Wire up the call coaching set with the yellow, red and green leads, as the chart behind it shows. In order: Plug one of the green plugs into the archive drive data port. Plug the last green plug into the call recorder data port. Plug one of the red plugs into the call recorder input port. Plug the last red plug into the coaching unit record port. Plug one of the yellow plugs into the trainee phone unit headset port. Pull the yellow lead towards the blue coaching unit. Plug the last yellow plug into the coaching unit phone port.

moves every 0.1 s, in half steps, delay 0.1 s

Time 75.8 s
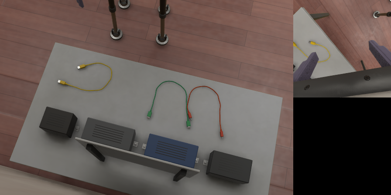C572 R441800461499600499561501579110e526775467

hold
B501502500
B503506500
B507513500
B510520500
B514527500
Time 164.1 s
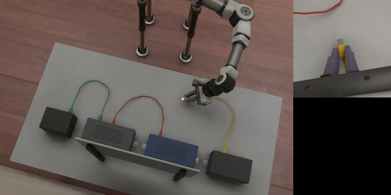C572 R548866366441580494489500599014e610831455

R503464462500460500500
R504472456501458501500
R504478453500458500500
R504488451500458500500e500470497
R506494449500458500500
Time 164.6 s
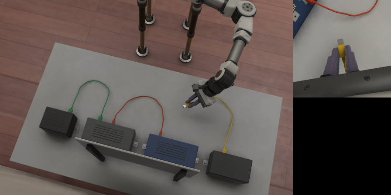C572 R549858356447581474456500590014e610824456

R506498446501458501500
R506502446501458501500
R507506448500458500500
R507506448500458500500
R506510449500458500500
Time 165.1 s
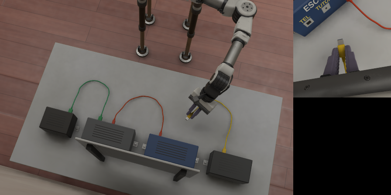C572 R551858342459580457426499568014e609818452

R504514451500458500500
R502522455500458500500
R501522456500458500500
R498520456500462500500
R495514456500470500500
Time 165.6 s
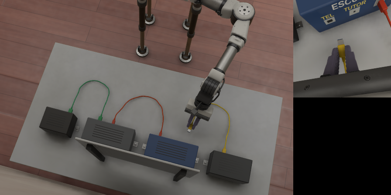C572 R551862331477580445407499537014e605812445

R494508460500482500500
R492504464500490500500
R496502474
R495502483
hold
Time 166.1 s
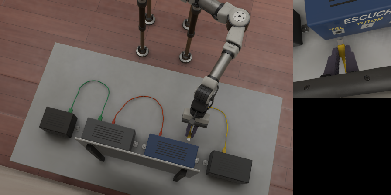C572 R550864322484580442403500526014e599811437

hold
hold
hold
R500502497501502499500
R500504492
R498506489
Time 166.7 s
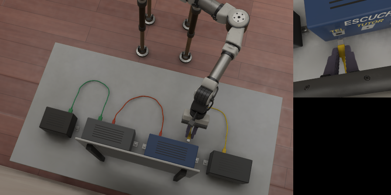C572 R550864321484580443404500527014e598811436

R498504489
R498502489500502500500
R499500490
R496500490
R496500490
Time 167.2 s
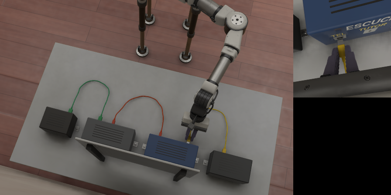C572 R549865318483581443404500528014e597812434

R496500487
R496500487
R497502484
R499502499500500500500
R501500504
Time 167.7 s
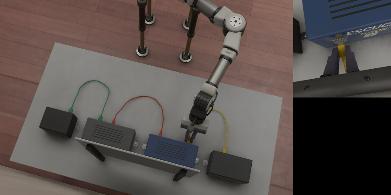C572 R549865316483581444404500528014e595812432

hold
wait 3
R501500501499500501500
hold
R500498500
hold
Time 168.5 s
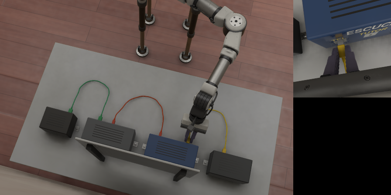C572 R549865316483580443404500528014e595812432

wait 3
R499498496
R498500491497500500500
R496500487496500501500
R497500484
R495500480494500503500
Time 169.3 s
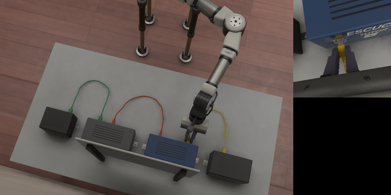C572 R549865316483581443404500528014e595812432

R496502477
R494502478
R495502480496498501500
R494504478
R494504476
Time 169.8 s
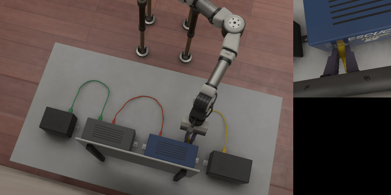C572 R548864314483580442404499527015e594813430

R494504473
R493504468
R500506497500500500500
hold
hold
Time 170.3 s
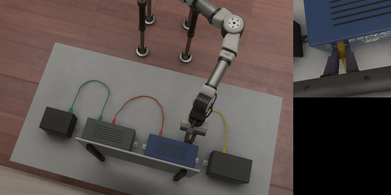C572 R548864314483580443404499527014e593813430

hold
hold
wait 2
R500504500
R501504504
hold
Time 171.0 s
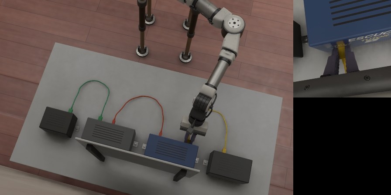C572 R548864314483580442404499527014e593813430

hold
R500500500500500500500
hold
hold
hold
R501500501500500500519
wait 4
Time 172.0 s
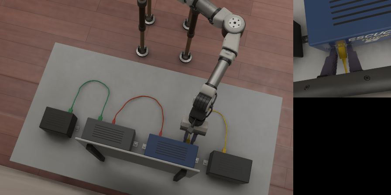C572 R548864314483580442404499527029e594813431

hold
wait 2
R502488509503500500500
R506474522504500499503
R512450537
R514432549501500499515
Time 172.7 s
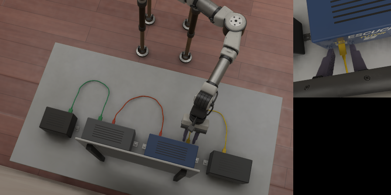C572 R549861316484581443404499527033e595811432

R518422559
R519424566501500499524
R519432566
R517442560501502499503
R512460546
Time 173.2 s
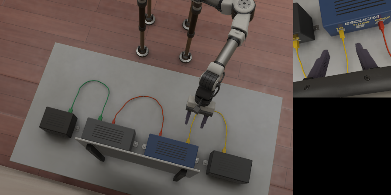C572 R553843332484581444404500526060e602800444

R508476530
R504490513
hold
R500500500
hold
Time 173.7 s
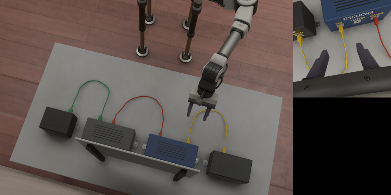C572 R555838337484581444404500527060e605797450

hold
hold
hold
hold
hold
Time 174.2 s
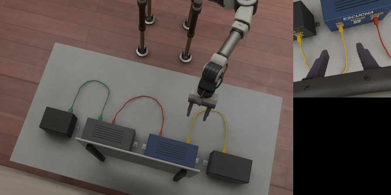C572 R555838337484581444404500527060e605797450

done
